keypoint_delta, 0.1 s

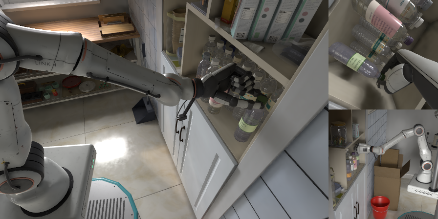R 307 399 422, 88 5 -48, 48 0 88, 11, tips 22 43 176, 22 87 178, 10 64 89, -14 61 79, -31 59 73. Base. Camera 613, 1 73 69, 100 -1 0

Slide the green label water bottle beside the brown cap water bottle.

R521500487513499520500499500t501523493i503477492m500500500r500500500l501499500 B500500500
